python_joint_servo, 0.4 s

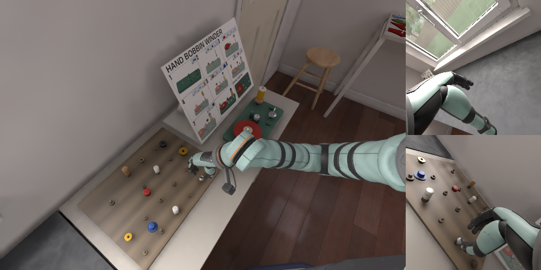R joints -5 30 12 128 47 -107 69, 369 -411 60, 0 0 -100, 86 -51 0, 26, tips 13 20 104, 20 59 105, 5 59 105. L joints 68 -16 26 106 42 -162 56, 537 158 319, 0 0 -100, -100 0 0, 81, tips 13 10 103, 18 -89 104, 3 -90 105. Torso joints 266. Base. Camera 402 -136 612, -7 -60 -79, -100 8 3
right.servo_j([-0.091, 0.531, 0.211, 2.241, 0.825, -1.863, 1.209])
right.gripper.move(0.026)
right.move_thumb(0.013, 0.020, 0.104)
right.move_index(0.020, 0.059, 0.105)
right.move_middle(0.005, 0.059, 0.105)
left.servo_j([1.190, -0.272, 0.454, 1.859, 0.740, -2.831, 0.984])
left.gripper.move(0.081)
left.move_thumb(0.013, 0.010, 0.103)
left.move_index(0.018, -0.089, 0.104)
left.move_middle(0.003, -0.090, 0.105)
torso.move(0.266)
base.move(0.000, 0.000, 0.000)

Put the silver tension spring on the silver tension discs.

right.servo_j([-0.124, 0.521, 0.173, 2.187, 0.735, -1.735, 1.164])
right.gripper.move(0.018)
right.move_thumb(0.013, 0.025, 0.104)
right.move_index(0.020, 0.056, 0.105)
right.move_middle(0.005, 0.056, 0.105)
